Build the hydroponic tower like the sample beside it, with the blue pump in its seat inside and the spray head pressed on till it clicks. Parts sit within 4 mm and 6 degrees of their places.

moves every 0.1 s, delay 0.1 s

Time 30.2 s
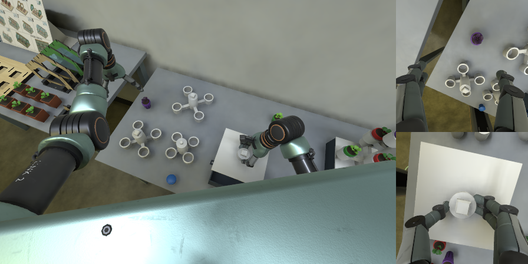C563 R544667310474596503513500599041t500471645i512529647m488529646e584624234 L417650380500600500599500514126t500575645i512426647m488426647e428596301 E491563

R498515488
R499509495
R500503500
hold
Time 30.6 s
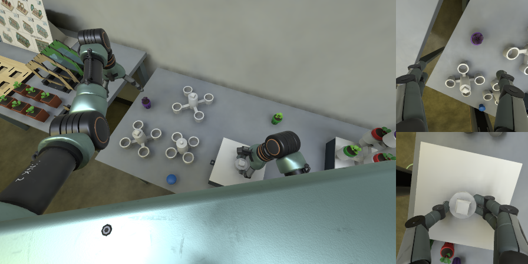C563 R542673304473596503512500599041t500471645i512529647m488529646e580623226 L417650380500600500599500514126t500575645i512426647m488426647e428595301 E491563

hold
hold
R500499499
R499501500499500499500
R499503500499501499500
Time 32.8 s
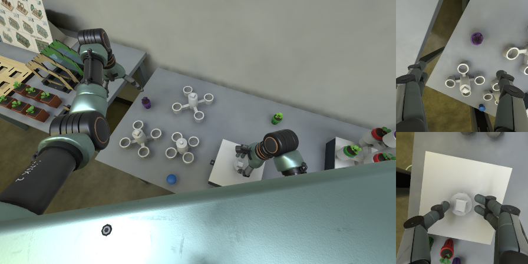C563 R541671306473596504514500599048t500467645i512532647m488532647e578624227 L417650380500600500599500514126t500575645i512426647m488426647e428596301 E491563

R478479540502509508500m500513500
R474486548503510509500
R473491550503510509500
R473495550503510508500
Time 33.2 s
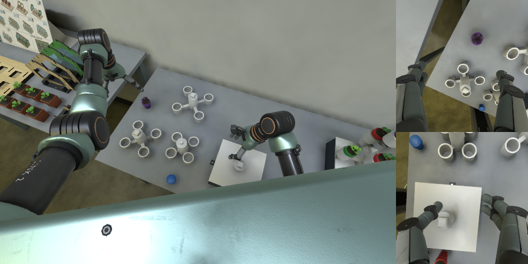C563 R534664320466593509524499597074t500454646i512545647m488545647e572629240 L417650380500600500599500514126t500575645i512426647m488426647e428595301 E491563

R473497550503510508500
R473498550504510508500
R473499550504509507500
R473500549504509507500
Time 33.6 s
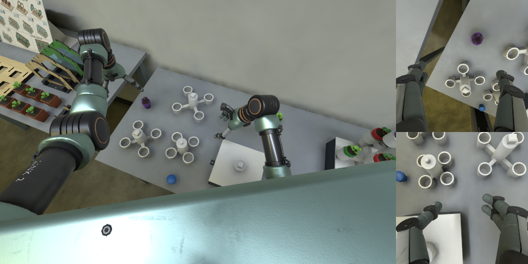C563 R522663342457588518537499593076t500453645i512546647m488546647e560631255 L417650380500600500599500514126t500575645i512426647m488426647e429596301 E491563

R473500550504509507500
R474501550504509506500
R473502551504509506500
R473504550504509506500
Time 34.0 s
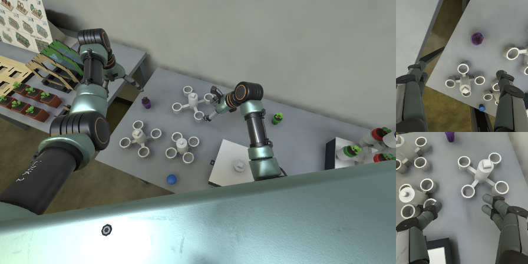C563 R510663366451582529550499587076t500453645i512546647m488546647e551629269 L417650380500600500599500514126t500575645i512426647m488426647e429596301 E491563

R473505548503509506500
R474505547503508505500
R476507545503508504500
R480509536503507503500
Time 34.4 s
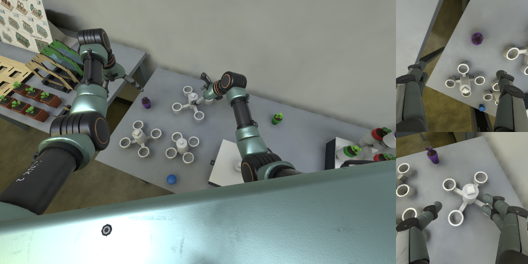C563 R499665386449577538560500580076t500453645i512546647m488546647e543624284 L417650380500600500599500514126t500575645i512426647m488426647e429596300 E491563

R485510526503505502500
R492509514502503501500
R497506506
hold
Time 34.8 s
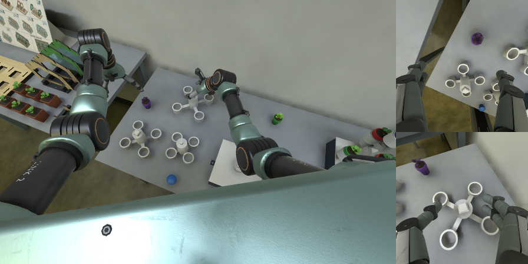C563 R493669396449575543564500576076t500453645i512546647m488546647e540618293 L417650379500600500599500514126t500575645i512426647m488426647e429596300 E491563

R501500499
hold
hold
R501506499500500501500t500504500i500496500m500496500
R501514499t500505500i500495500m500495500
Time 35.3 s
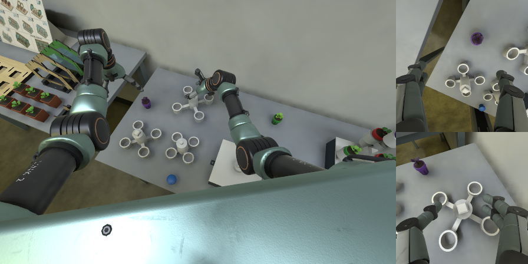C563 R493670397449575543565500576076t500453645i512546647m488546647e539618293 L417650379500600500599500514126t500575645i512426647m488426647e429596300 E491563

R501522498t500505500
R501525498t500505500i500495500m500495500
R501525498t500505500i500495500m500495500
R501520499t500505500i500495500m500495500
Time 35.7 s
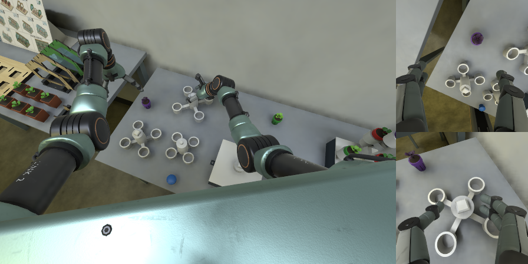C563 R493678396449574543565500576066t500458645i512541647m488541647e540617295 L417650379500600500599500514126t500575645i512426647m488426647e429596300 E491563

R501511499t500505500i500495500m500495500
R501505499t500505500i500495500m500495500
Rt500505500i500495500m500495500
Rt500505500i500495500m500495500
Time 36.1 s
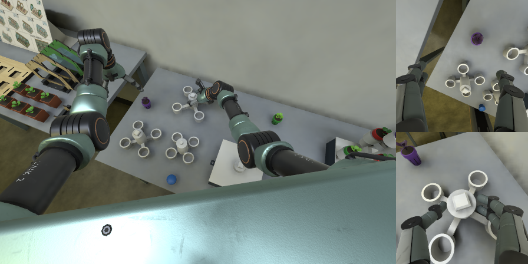C563 R493684396449574543565500576056t500463645i512536647m488536647e540615297 L417650379500600500599500514126t500575645i512426647m488426647e429596300 E491563

Rt500505500i500495500m500495500
Rt500500499i500495500m500495500
Rt500499500i500495500m500499500
Rt500506499i500496499m500496499
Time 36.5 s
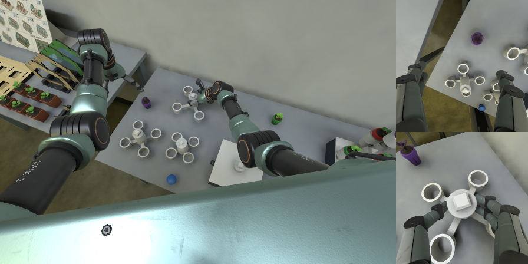C563 R493685397449574543565500576047t500467645i512530647m488531647e540615297 L417650379500600500599500514126t500575645i512426647m488426647e429596300 E491563

R500499498t500518496i500490498m500489498
Rt500528491i500483495m500481495
R501497498t500528490i500480494m500479494
R502491498t500528490i500479494m500478494
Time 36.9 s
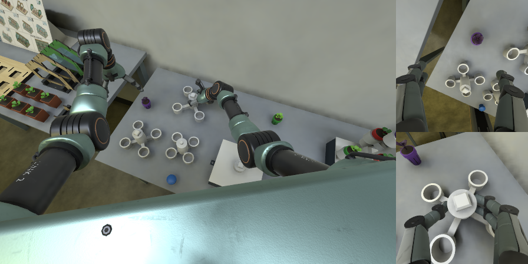C563 R493685396449574543565500576043t500470645i512529647m488530647e540615297 L417650379500600500599500514126t500575645i512426647m488426647e429596300 E491563

R503483497500499500500
R508474489500496500500i500478493m500477493
R515467480500494500500
R523467468500491500500
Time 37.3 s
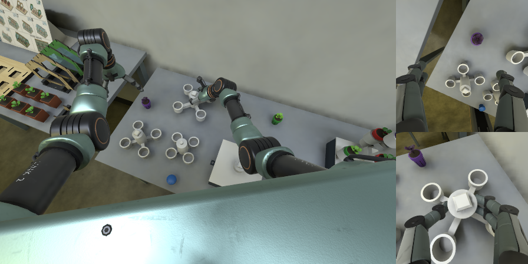C563 R495678393448575541562500578042t500471645i512529647m488530647e541618293 L417650379500600500599500514126t500575645i512426647m488426647e429596300 E491563

R528469460500488500500
R531474455500486499500
R530477455500486500500
R530480453499487500500
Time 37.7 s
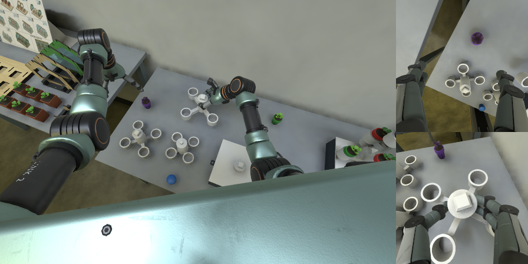C563 R506666377442575532549500587042t500470645i512529647m488530646e550626281 L417650379500600500599500514126t500575645i512426647m488426647e429596300 E491563

R529481452499487500500
R529482450500486500500
R528483450500486500500
R528485450500486501500
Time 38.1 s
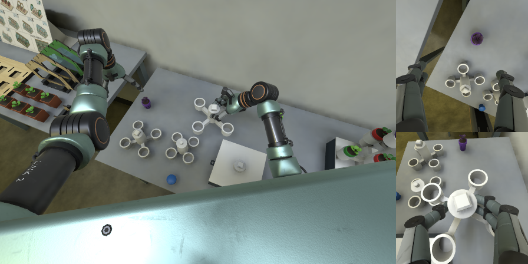C563 R518659357438575521532500595042t500470645i512529647m488530646e565629269 L417650380500600500599500514126t500575645i512426647m488426647e429596301 E491563

R527486449499487501500
R527487448499487501500
R526488449500487501500
R525490448500486501500
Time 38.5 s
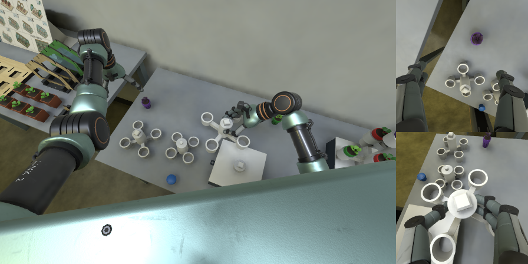C563 R529653336435575509514500599042t500470645i512529647m488530646e586625257 L417650380500600500599500514126t500575645i512426647m488426647e428596301 E491563

R524492448500487501500
R523494449499487501500
R522497451499488501500
R517502460500490501500
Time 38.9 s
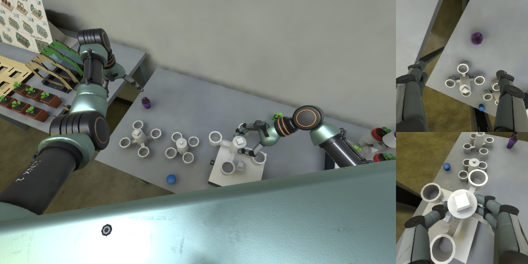C563 R537651318433575498497500600042t500470645i512529647m488530646e612609247 L417650380500600500599500514126t500575645i512426647m488426647e428596301 E491563

R513507469500492501500
R507508482
R502506493500498500500
hold
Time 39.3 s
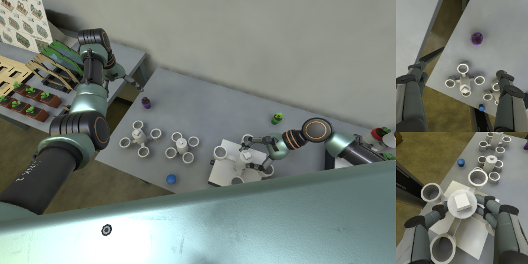C563 R543654305433574490486500599042t500470645i512529647m488530646e624592245 L417650380500600500599500514126t500575645i512426647m488426647e428596301 E491563

R500500499
hold
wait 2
R499500499500501499500
R499502498500502498500
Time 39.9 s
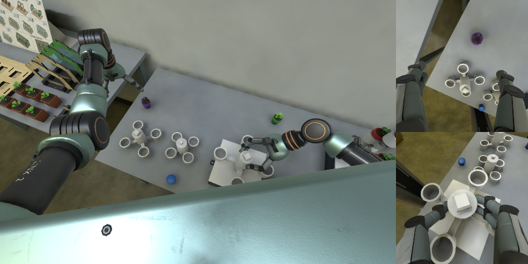C563 R543655305433574490485500599042t500470645i512529647m488530646e623594244 L417650380500600500599500514126t500575645i512426647m488426647e428596301 E491563

R499503498
R499504498
R499504499
R500504499
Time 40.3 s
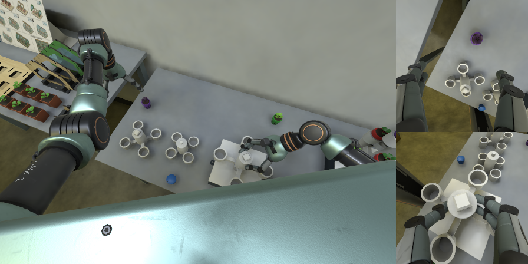C563 R543657304434575491487501599042t500470645i512529647m488530646e622596243 L417650380500600500599500514126t500575645i512426647m488426647e428596301 E491563

R500503499
R500504499
R500504499
R500504499
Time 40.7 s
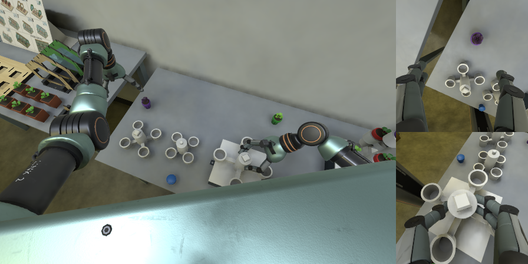C563 R543659304434575491487501599042t500470645i512529647m488530646e619599241 L417650380500600500599500514126t500575645i512426647m488426647e428596301 E491563

R500503499
R500503499
hold
hold
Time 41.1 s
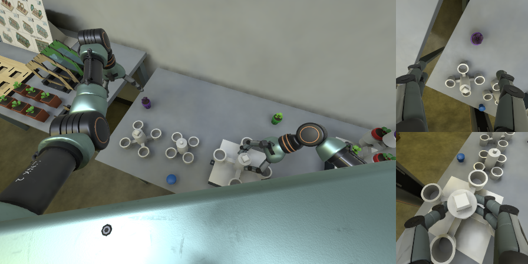C563 R543660305434575491487500599042t500470645i512529646m488530646e618601241 L417650380500600500599500514126t500575645i512426647m488426647e428596301 E491563

hold
R500501499t500521494i500484496m500483496
R500500499t500507499i500494499m500494499
R500495499t500499500i500501500m500501500
R501488499t500498500i500502500m500502500
R501478501t500497500i500503500m500503500
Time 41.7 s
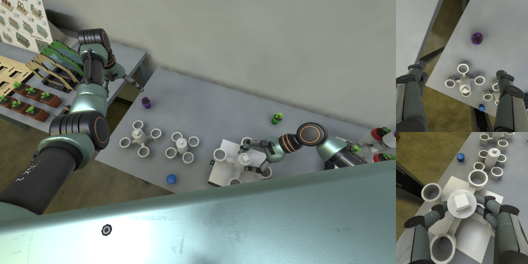C563 R543659305434575491487501599046t500468645i512530647m488531647e618600241 L417650380500600500599500514126t500575645i512426647m488426647e428595301 E491563

R503471504501501499500t500497500i500504500m500504500
R510471515501502496500t500488500i500512500m500512500
R519475527501503493500t500487500i500513500m500512500
R526485537502504491500t500490500
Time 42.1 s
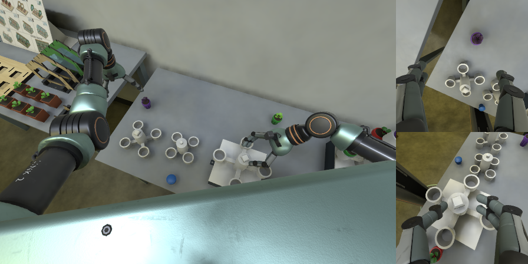C563 R546649309437577493489500599059t500461646i512537647m488538647e628585250 L417650380500600500599500514126t500575645i512426647m488426647e428596301 E491563

R531495542502504490500m500505500
R532504542502505491500
R534508541502506490500
R535511539501506490500
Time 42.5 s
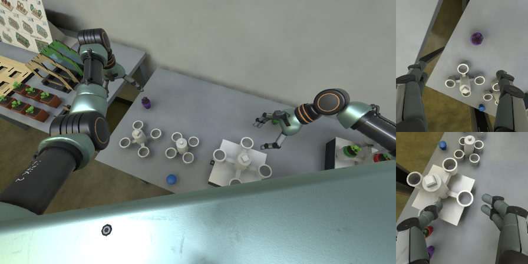C563 R557647324446584498494499600073t500455646i512545647m488544647e628585257 L417650380500600500599500514126t500575645i512426647m488426647e428596301 E491563

R536513539501506491500
R536515537501507491500
R536515536501507492500
R537517535500508492500
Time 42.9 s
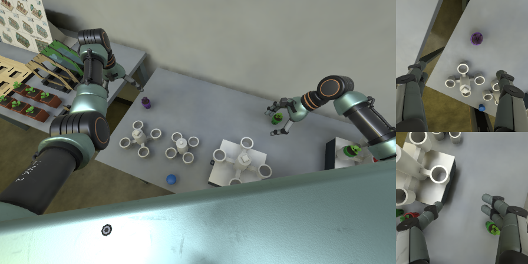C563 R574654343459591503504498600074t500454646i512545647m488545647e620598262 L417650380500600500599500514126t500575645i512426647m488426647e428596301 E491563

R537518534500509493500
R538520534500510494500
R537522534500511495500
R533525532499512497500
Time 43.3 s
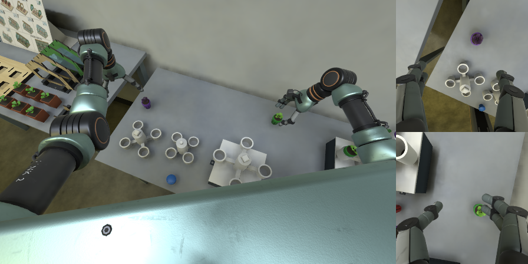C563 R590662357467594507517499599074t500454646i512545647m488545647e612605272 L417650380500600500599500514126t500575645i512426647m488426647e428596301 E491563

R529527529499512499500
R521527522500509500500
R512525514501505501500
R505517506501502500500
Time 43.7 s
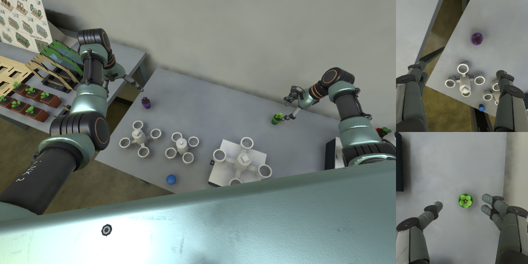C563 R601673368468594510531500595074t500454646i512545647m488545647e604607284 L417650380500600500599500514126t500575645i512426647m488426647e428596300 E491563

R501509501
hold
hold
hold
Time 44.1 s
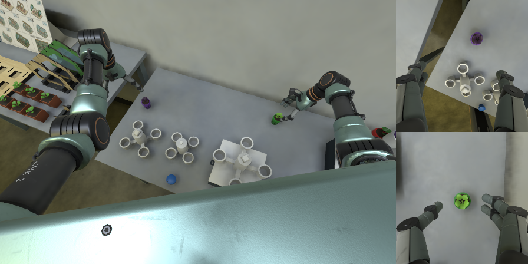C563 R602677369468594511532500595074t500454646i512545647m488545647e601607287 L417650380500600500599500514126t500575645i512426647m488426647e428596301 E491563

R500505499500501500500t500505500i500495500m500495500
R499513499
R498521499t500505500
R497525499t500505500i500495500m500495500
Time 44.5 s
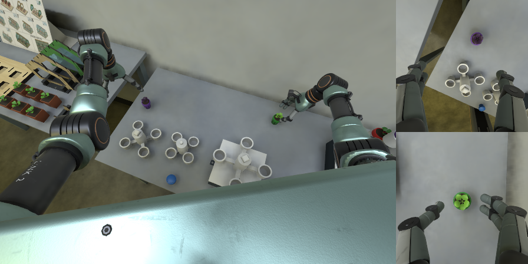C563 R602680370468594511532500595066t500458646i512541647m488541647e600608288 L417650380500600500599500514126t500575645i512426647m488426647e428596301 E491563

R498524499t500505500i500495500m500495500
R498519498t500505500i500495500m500495500
R500510499t500505500i500495500m500495500
R500504499t500505500i500495500m500495500
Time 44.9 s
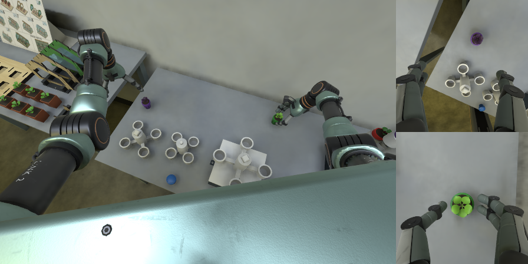C563 R601690369468594511532500595056t500463646i512536647m488536647e595608291 L417650380500600500599500514126t500575645i512426647m488426647e428596300 E491563

R499500499t500505500i500495500m500495500
Rt500505500i500495500m500495500
Rt500505500i500495500m500495500
Rt500505500i500495500m500495500
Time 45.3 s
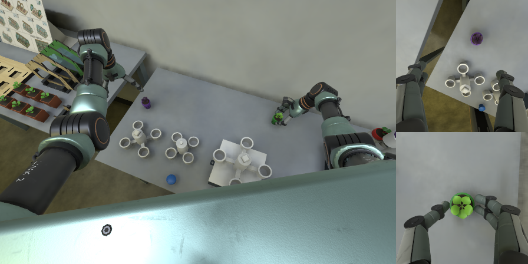C563 R601691369468594511532500595047t500468646i512532647m488532647e595608292 L417650380500600500599500514126t500575645i512426647m488426647e428596300 E491563

Rt500505500i500495500m500495500
Rt500501500i500498500m500499500
Rt500504499i500497499m500497499
Rt500507498i500495499m500495499
R500497498t500510497i500493498m500493498
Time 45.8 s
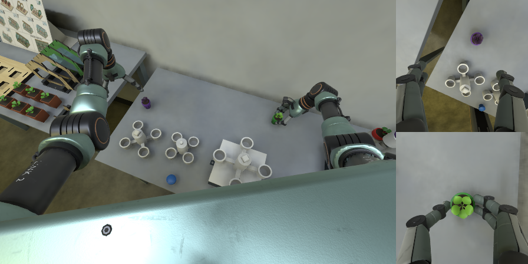C563 R601691369468594511532500595040t500471646i512528647m488528647e595608292 L417650380500600500599500514126t500575645i512426647m488426647e428596301 E491563

R498492498500499500500
R495486496500497501500i500492498m500492498
R487484491500493501500t500509498
R480486485501488501500
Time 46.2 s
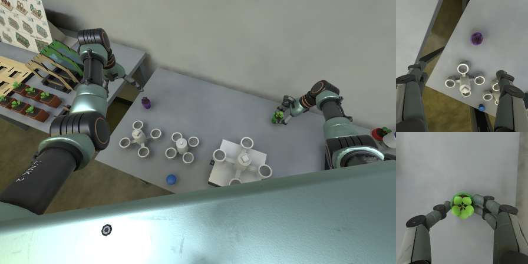C563 R600688369467594510531500595039t500472645i512528647m488528647e596609290 L417650379500600500599500514126t500575645i512426647m488426647e428596300 E491563

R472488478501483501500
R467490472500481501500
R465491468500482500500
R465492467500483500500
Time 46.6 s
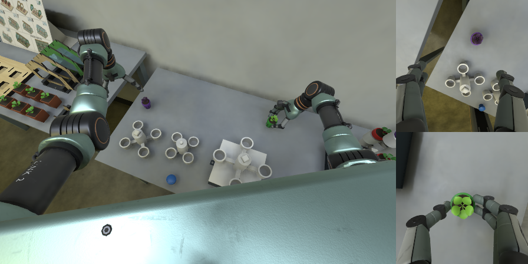C563 R588683360465594503507500600039t500472645i512528647m488528647e597613282 L417650380500600500599500514126t500575645i512426647m488426647e428596301 E491563

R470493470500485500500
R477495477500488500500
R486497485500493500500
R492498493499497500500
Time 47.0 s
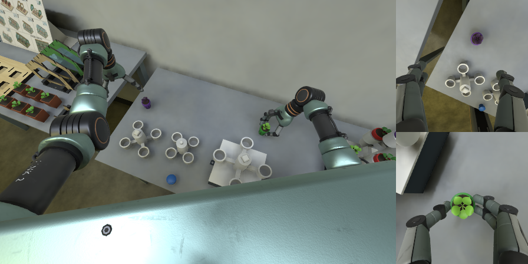C563 R578681349466594497488499599039t500472645i512528647m488528647e598616272 L417650380500600500599500514126t500575645i512426647m488426647e428596301 E491563

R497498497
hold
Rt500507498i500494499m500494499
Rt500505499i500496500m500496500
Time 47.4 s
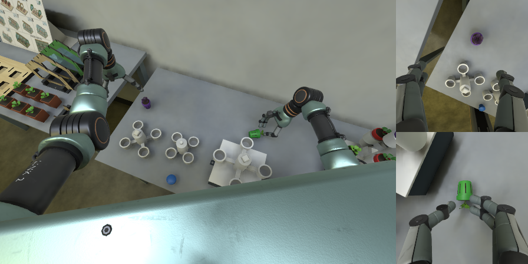C563 R576681348466594495486500599024t500480644i512521645m488521645e597617271 L417650380500600500599500514126t500575645i512426647m488426647e428596301 E491563

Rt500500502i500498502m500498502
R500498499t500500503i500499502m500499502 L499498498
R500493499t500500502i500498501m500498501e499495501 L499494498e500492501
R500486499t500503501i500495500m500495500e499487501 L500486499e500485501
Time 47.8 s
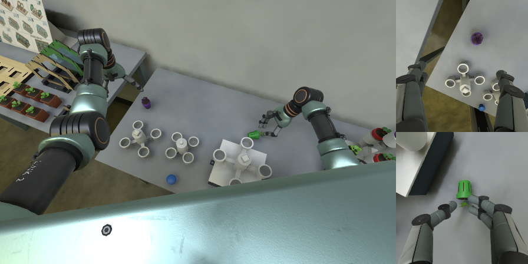C563 R576681348466594495486500599021t500482645i512519647m488519647e597617271 L417650380500600500599500514126t500575645i512426647m488426647e428596301 E491563

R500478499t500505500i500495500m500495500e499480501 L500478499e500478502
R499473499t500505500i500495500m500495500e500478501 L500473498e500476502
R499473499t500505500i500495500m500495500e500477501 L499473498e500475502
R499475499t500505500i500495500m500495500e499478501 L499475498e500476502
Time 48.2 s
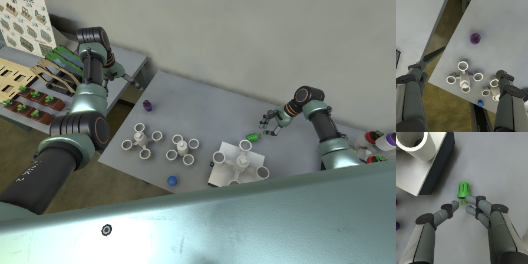C563 R576680348466594495486500599010t500487645i512514647m488514647e598618271 L417649380500600500599500514126t500575645i512426647m488426647e428597301 E491563

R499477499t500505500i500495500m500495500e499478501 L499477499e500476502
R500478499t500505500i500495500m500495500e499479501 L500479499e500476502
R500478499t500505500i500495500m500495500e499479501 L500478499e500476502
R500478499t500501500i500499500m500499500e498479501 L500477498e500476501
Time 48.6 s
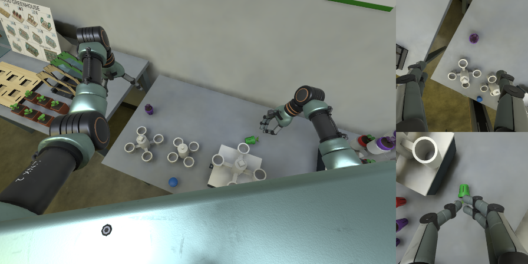C563 R576679348466594495486500599000t500492646i512509647m488509647e598617271 L417649380500600500599500514126t500575645i512426647m488426647e428596301 E491563

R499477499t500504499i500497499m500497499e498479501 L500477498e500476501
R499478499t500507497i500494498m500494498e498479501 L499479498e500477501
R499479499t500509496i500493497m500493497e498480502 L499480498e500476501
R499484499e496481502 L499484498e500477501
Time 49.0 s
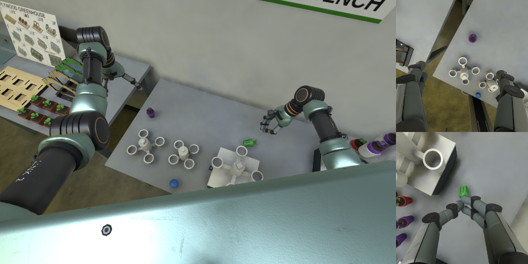C563 R576679348466594495486500599000t500496645i512505646m488505646e598618271 L417649380500600500599500514126t500575645i512426647m488426647e428597301 E491563

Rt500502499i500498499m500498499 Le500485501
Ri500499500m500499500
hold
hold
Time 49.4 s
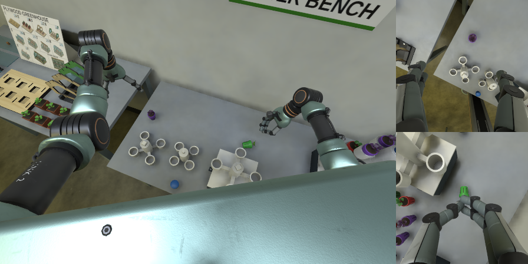C563 R576682348466594495486500599000t500496645i512505646m488505646e597617271 L417651379500600500599500514126t500575645i512426647m488426647e428596301 E491563

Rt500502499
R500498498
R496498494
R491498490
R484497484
